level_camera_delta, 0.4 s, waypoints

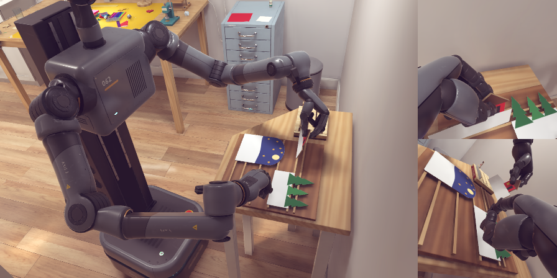R 64 748 597, 28 95 16, 60 -30 74, 0, tips 35 77 94, 30 110 120, 6 40 65, -13 37 59. L 232 677 766, -40 73 -55, -91 -24 33, 0, tips 17 -40 123, 24 -55 124, 6 -53 124, -13 -42 56. Base. Camera 805, -7 65 75, 99 11 0

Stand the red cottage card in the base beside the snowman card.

R511498497499500499500t501500500i500500500m500500500r500500500 L542506570499499497501t503477489i499511495m500511494r500500500
